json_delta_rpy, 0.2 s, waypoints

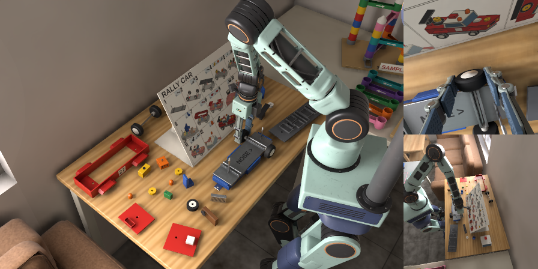R 319 -202 45, 0 0 -100, -39 -92 0, 50. Base. Camera 192 845 1138, 18 -66 -73, -96 -28 1

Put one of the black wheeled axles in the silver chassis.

{"arm": {"position": {"x": -0.3, "y": 1.0, "z": 0.0}, "grip": 0.47}}
